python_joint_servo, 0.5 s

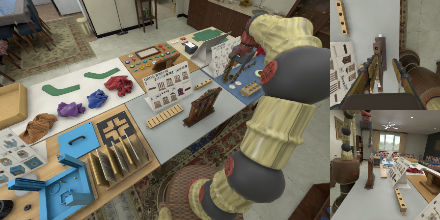R joints 17 15 17 73 0 77 39, 593 -183 384, 0 1 -100, -83 -55 0, 40. Torso joints 192. Base. Camera 6 189 878, 58 1 -81, 1 -100 0
arm.servo_j([0.301, 0.264, 0.290, 1.269, 0.001, 1.341, 0.683])
arm.gripper.move(0.040)
torso.move(0.192)
base.move(0.000, 0.000, 0.000)

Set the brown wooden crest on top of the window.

arm.servo_j([0.313, 0.275, 0.296, 1.267, -0.006, 1.324, 0.672])
